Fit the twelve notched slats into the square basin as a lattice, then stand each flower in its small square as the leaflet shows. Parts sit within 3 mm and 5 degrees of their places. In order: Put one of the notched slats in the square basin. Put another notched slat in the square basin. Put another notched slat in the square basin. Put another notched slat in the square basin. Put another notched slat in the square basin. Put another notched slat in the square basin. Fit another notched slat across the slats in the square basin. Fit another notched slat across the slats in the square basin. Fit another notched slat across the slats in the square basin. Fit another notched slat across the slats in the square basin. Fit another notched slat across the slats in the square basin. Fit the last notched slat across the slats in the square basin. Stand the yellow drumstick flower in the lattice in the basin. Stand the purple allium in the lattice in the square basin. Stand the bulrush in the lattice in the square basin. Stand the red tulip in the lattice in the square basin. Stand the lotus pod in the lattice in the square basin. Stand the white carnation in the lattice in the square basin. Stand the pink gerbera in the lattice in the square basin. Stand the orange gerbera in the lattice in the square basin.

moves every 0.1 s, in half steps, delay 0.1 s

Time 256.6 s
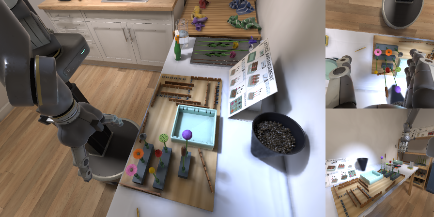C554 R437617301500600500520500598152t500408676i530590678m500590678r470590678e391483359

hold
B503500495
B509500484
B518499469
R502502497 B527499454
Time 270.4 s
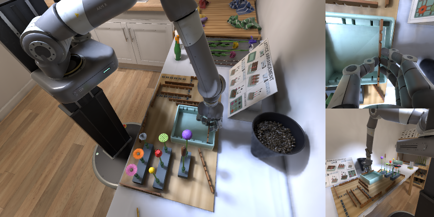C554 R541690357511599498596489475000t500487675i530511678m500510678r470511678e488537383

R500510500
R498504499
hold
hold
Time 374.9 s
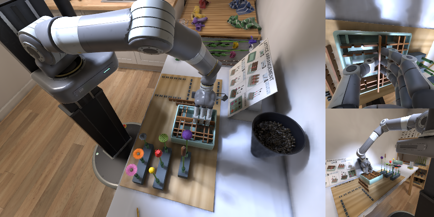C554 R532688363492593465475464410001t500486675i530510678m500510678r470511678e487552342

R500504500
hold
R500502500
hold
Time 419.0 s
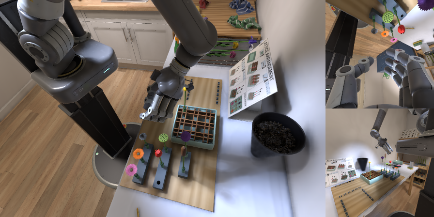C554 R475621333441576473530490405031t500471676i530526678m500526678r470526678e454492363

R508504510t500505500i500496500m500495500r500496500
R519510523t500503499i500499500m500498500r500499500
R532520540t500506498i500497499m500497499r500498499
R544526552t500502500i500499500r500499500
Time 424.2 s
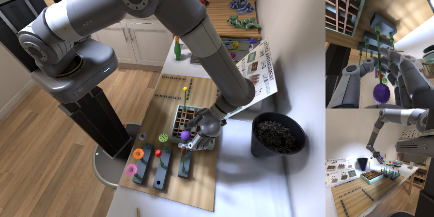C554 R508661319442578475530491405003t500485676i530507678m500511679r470508678e484533352

R500492500t500506498i500498499m500495498r500499499
R498478499t500505498
R498462499
R498448499m500494498
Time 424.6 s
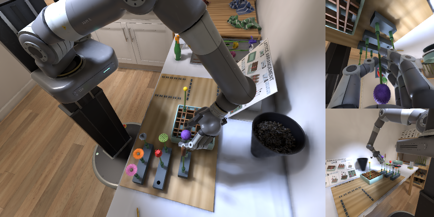C554 R508657319442578475530491405001t500486676i530506677m500511679r470508677e483531352

R498450499
R499460497
R499476497
R500488500
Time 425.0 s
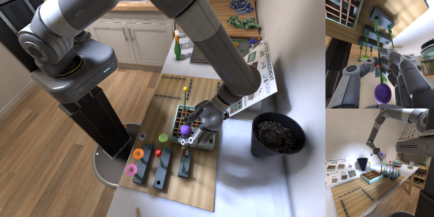C554 R507648318443578475530491405001t500486676i530505677m500511679r470508677e480524353

hold
hold
hold
R499490509500508500500
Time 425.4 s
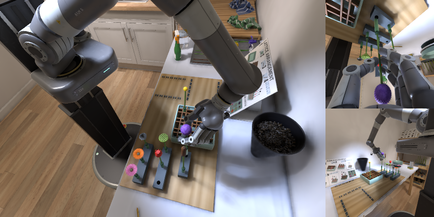C554 R507647318442578475530491405001t500486676i530505677m500511679r470508677e480523353

R499480521500516500500
R502466536499524502500e494490499
R502458550499532502500
R502456559501540503500
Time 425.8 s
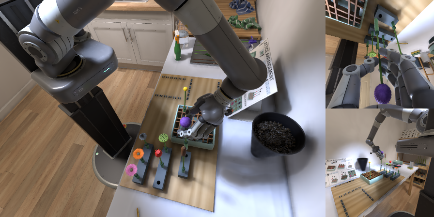C554 R508641325439577483516491402001t500486676i530505677m500511679r470508677e479521353

R500458566501544503500
R501466568500546504500
R501476568500548504500
R501488568501548503500
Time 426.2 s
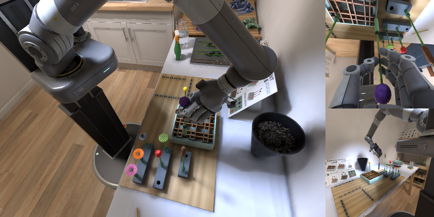C554 R508633340435576504483490402001t500486676i530505677m500511679r470508677e477518354

R498498569501546503500
R498512569501546503500
R499524567501546503500
R500530558499542502500
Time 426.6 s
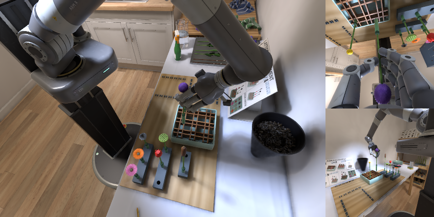C554 R508634356439575526450489414001t500486676i530505677m500511679r470508677e477517355

R499532548499536502500
R499530529500522500500
R500524512
R501516503501502498500
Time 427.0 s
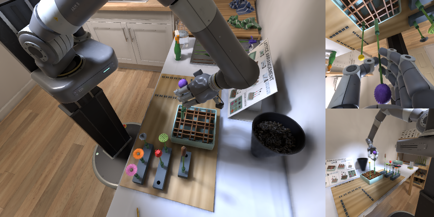C554 R508640365445575537433488426001t500486676i530505677m500511679r470508677e478519355

hold
hold
R498500499
hold
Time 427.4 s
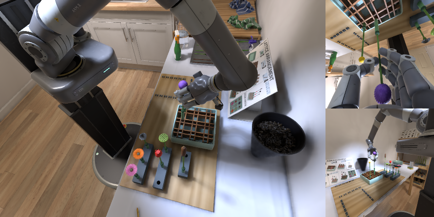C554 R508642365445575538433488427001t500486676i530505677m500511679r470508677e478520355

R500500500
R500500500
R500504500
R499510502499502502500
R499512502
R500514500
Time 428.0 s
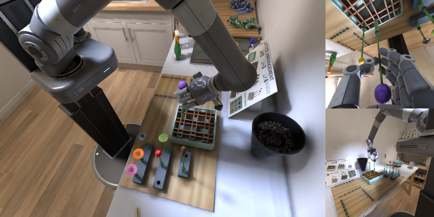C554 R508643365445575538433488427001t500486676i530505677m500511679r470508677e479520355

R498518499
R497524501
R499530502
R500536500
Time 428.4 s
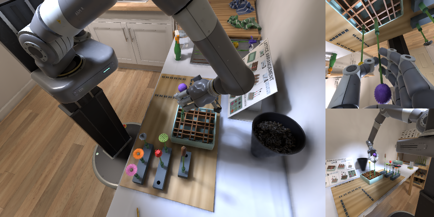C554 R508647365445574538432487427001t500486676i530505677m500511679r470508677e480523354

R500540500
R500542500
R500534500e508524491
R500520500
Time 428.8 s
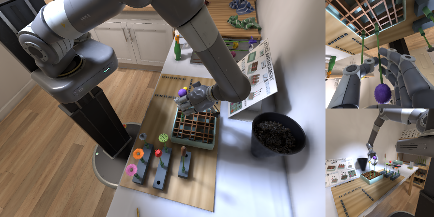C554 R508656365445574538433487427001t500486676i530505677m500511679r470508677e483529354

R499508497t500503499m500493497
R498504499
R500502500
hold
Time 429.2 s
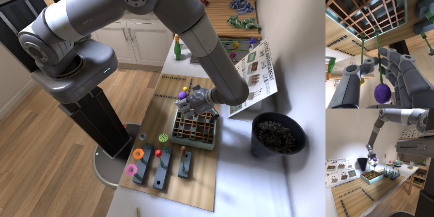C554 R508659365445574538432488427001t500486676i530505677m500511679r470508677e484532353

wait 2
Rt500502500m500497499
Rt500501500m500499500
Rt500498500i500502500m500502500r500502500
Rt500497500i500503500m500503500r500503500
Rt500495499i500505500m500504499r500505500
Rt500492500i500512501m500508500r500509501
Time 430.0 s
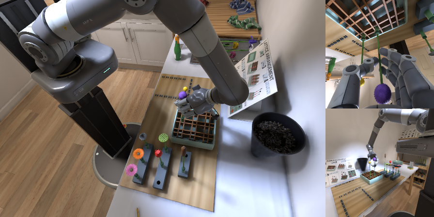C554 R508659365445575538432488427006t500484676i530507677m500513679r470509677e484531353

Rt500488500i500516501m500513500r500515501
Ri500515501m500511500r500513501
Ri500510501
hold
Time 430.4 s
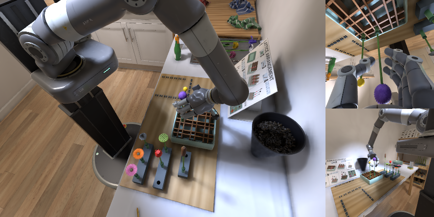C554 R508659365445575538432488427028t500474676i530522678m500525678r470523678e484532353

Rr500502500
hold
R506500494i500501500
R514500485
R522500476
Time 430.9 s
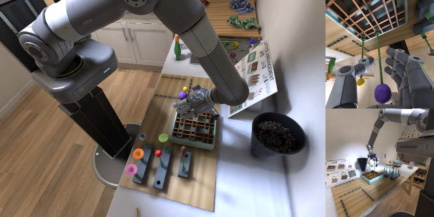C554 R509659364445575538432488427031t500472676i530525678m500527678r470526678e484533352

R525500470
R529500466
R535500461
R541496448498506499500
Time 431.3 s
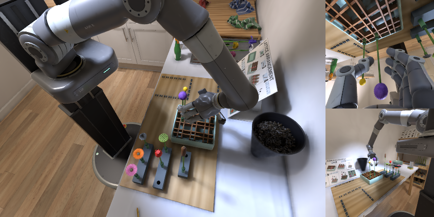C554 R514659358445575538432487427031t500472676i530526678m500527678r470526678e485536350

R546486427497516498500
R545476413493524496500
R542472406491530495500
R540470405491534495500
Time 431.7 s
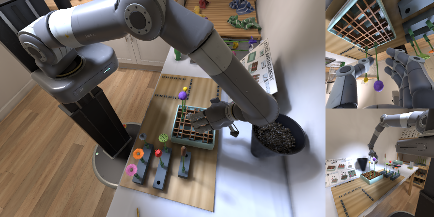C554 R525655341452577542423486438031t500472676i530526678m500527678r470526678e484543341

R537472403490536494500
R529478401490534494500
R519484395491530495500
R510490394493524496500
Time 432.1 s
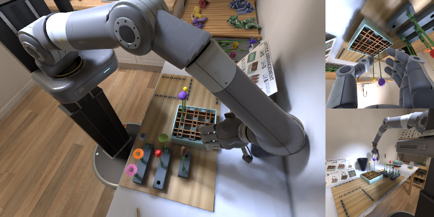C554 R532650322465581546410485458031t500472676i530526678m500527678r470526678e482545333

R500496391495518497500
R486502396497514498500
R469510400495514497500
R448518415495514497500
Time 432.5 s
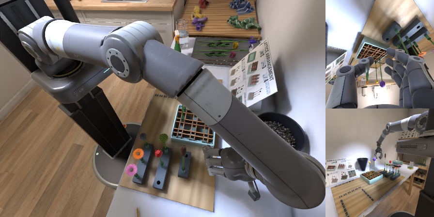C554 R532649298474584548405486473031t500472676i530526678m500527678r470526678e477555321

R424524440497510498500
R412526468498506499500
R415524491e470436487
R431518503m500499500
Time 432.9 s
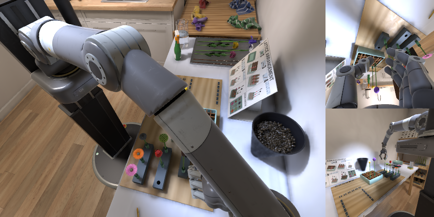C554 R517654284479585548403487481031t500472676i530526678m500527678r470526678e471549314

R454512507
R474508505
R490502501
R496500500
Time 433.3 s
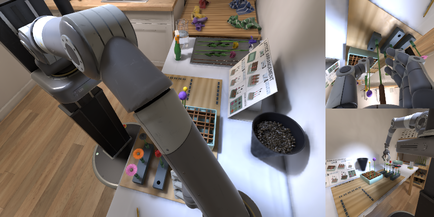C554 R506657285480586548403487481030t500472676i530526678m500526678r470526678e467541313

R500500500500500500500
hold
hold
hold
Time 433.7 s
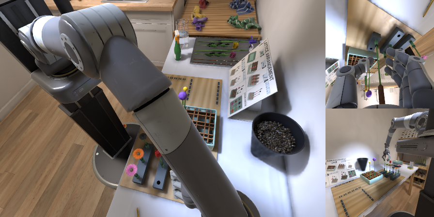C554 R506657285480586548403487481030t500472676i530526678m500526678r470526678e467540313

R496500511t500505500i500495500m500495500r500495500
R493500524
R494500534t500502500i500499500m500499500r500499500
R495500539t500504499i500498499m500498499r500499500
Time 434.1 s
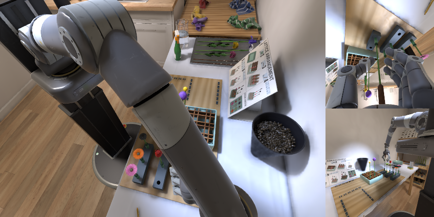C554 R505657288479586548403487481023t500475676i530522678m500522678r470522678e467538314

R495498544t500501500i500499500m500499500r500499500
R495498544
R496500535
R498500522
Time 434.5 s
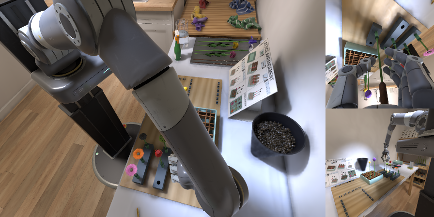C554 R504657298480586547403487481021t500476676i530521678m500521678r470521678e468532318

R500498512
R500500504
R499500502
hold
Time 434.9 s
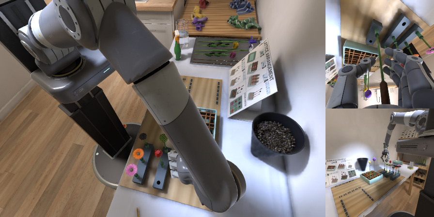C554 R504657300479586547403487481021t500476676i530521678m500521678r470521678e468531320

hold
Rt500504500i500495500m500495500r500496500
Rt500505500
Rt500505500i500494500m500494500r500496500
Rt500505500i500494500m500494500r500495500
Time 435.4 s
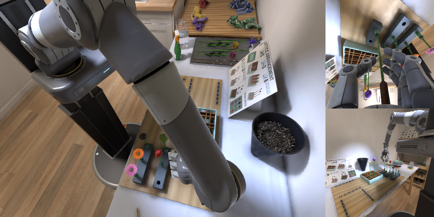C554 R503657300479586548403487481014t500479676i530517678m500517678r470518678e468531320

Rt500505500i500494500m500494500
Rt500505500i500494500m500494500r500495500
Rt500505500i500494500m500494500r500495500
Rt500502500i500495500m500495500r500495500
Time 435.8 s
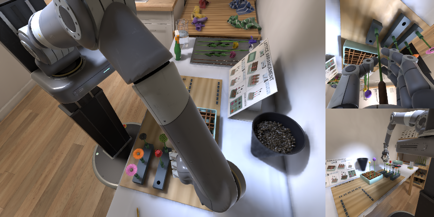C554 R503657300479586548403487481003t500484676i530511678m500511679r470514678e468531320

R500498500t500499500m500499499r500495500
R500486500t500501500i500499500m500497499r500498500
R500470500t500505498i500498499m500496498
R500454500t500508497m500495498r500500499
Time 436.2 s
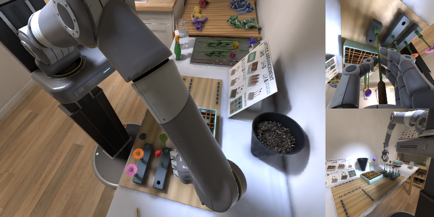C554 R504655300479586548403487481003t500484677i530507678m500511679r470509678e468530320

R499448502
R500456500t500506498i500498499m500494498
R500468500
R500482500
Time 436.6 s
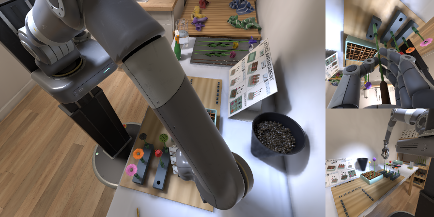C554 R504645300480586547403487482001t500487676i530505677m500511679r470509677e466523323

R500492500
hold
hold
R500494512
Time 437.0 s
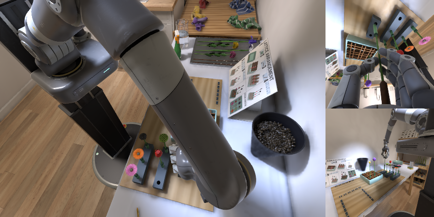C554 R504643300479586547403487481001t500487676i530505677m500511679r470509677e465522323

R499486525500498500500
R499478544499494502500
R502472559499492502500
R501470573502490501500
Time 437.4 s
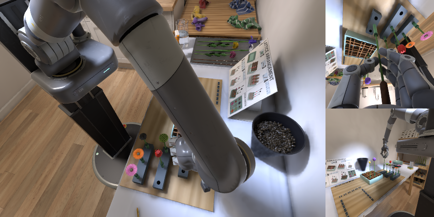C554 R503640307478586547403486479001t500487676i530505677m500511679r470509677e465518327

R500470586502490501500
R499474591501488503500
R500482593501488503500
R500494593501488503500
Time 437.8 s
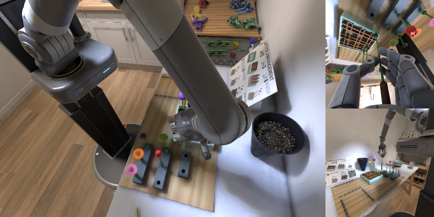C554 R503634326473585545405486471001t500487676i530505677m500511679r470509677e464509337

R499502591502488501500e499482537
R500508582502490501500e502490527
R500514566502492501500
R500518539
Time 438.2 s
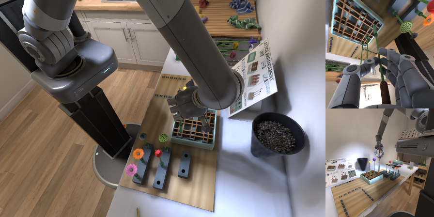C554 R503635345469585543408485463001t500487676i530505677m500511679r470509677e464505346

R500518516500498500500
R501512503
R500506500
hold
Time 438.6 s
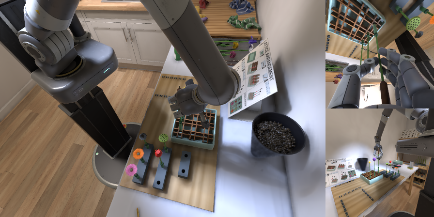C554 R503638349468585542409485462001t500487676i530505677m500511679r470509677e466506348

hold
hold
R500506500502500501500
R500512500501500503500
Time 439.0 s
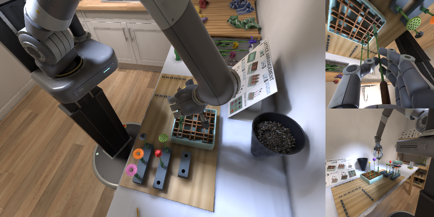C554 R503639349468585543409485462001t500487676i530505677m500511679r470509677e466506348

R500518500
R500522500
R498528499
R498534499
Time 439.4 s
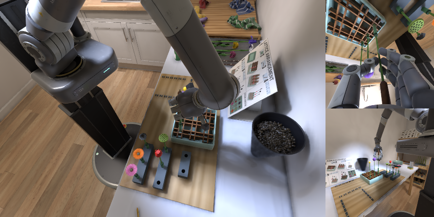C554 R503643349467584543409484461001t500487676i530505677m500511679r470509677e468509347

R500542500
R500548500
R500540500
R500524500
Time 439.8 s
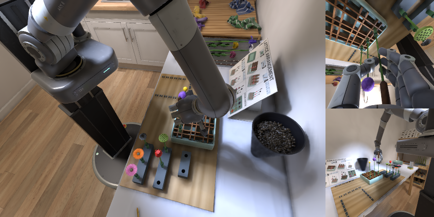C554 R503653349467584543409484461001t500487676i530505677m500511679r470509677e472515346

R500510500
R498504499
Rt500504499m500492497
R500500500
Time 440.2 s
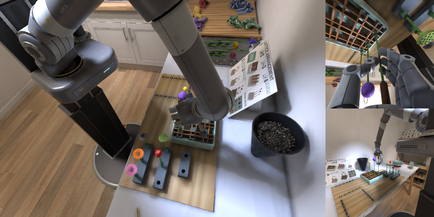C554 R503655349467584543409484461001t500487676i530505677m500511679r470509677e474517345

hold
R500500500
hold
Rt500503499m500494498
Rt500501499m500498499
Rt500499500i500501500m500501500r500501500
Rt500498500i500503500m500502500r500503500
Rt500496500i500504500m500503500r500504500
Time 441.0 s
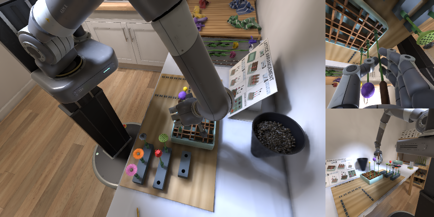C554 R503655349467584543409484462003t500485676i530505677m500512679r470509677e474517345

Rt500495500i500505500m500504500r500505500
Rt500489500i500515501m500512499r500513501
Rt500489500i500516501m500513499r500513501
Ri500515501m500510499r500511501
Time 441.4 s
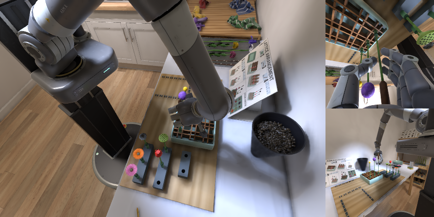C554 R503655349467584543409484462017t500479676i530514677m500519679r470518677e474517345

hold
hold
hold
R501500498
R504500486
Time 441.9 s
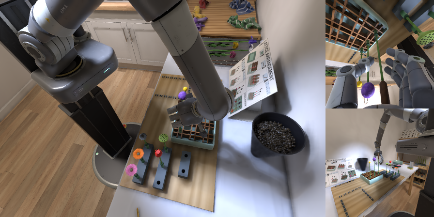C554 R503655349467584543409484462031t500472676i530526678m500526678r470525678e474517345

R509500473
R512500465
R513500459
R514500453
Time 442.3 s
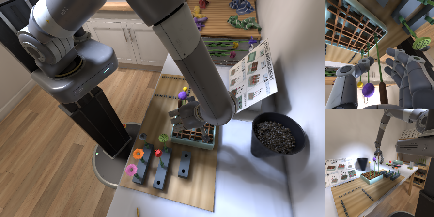C554 R505655344467584543409484461031t500472676i530526678m500526678r470526678e474519343

R520502444
R530508427500498500500
R537514410500496500500
R537520403501494498500
